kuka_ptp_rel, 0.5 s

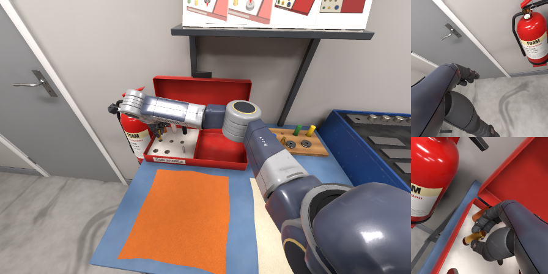R joints 6 91 -85 59 51 -90 82, 648 -50 919, 0 0 -100, 86 -51 0, 7, tips 14 37 124, 24 60 125, 7 57 125, -10 43 56, -22 42 51. L joints 50 99 -32 81 68 -116 20, 495 321 1177, 0 0 -100, -100 0 0, 96, tips 15 12 123, 21 -106 124, 4 -106 125, -13 -107 122, -28 -104 102. Torso joints 482. Base. Head -24 42. Camera 111 -33 1350, 68 -30 -67, -41 -91 0

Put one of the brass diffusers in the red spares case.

R: PTP_REL {A1 0.24, A2 -1.18, A3 -0.37, A4 0.43, A5 -0.81, A6 0.64, A7 0.65}
R: GRIP(0.0)
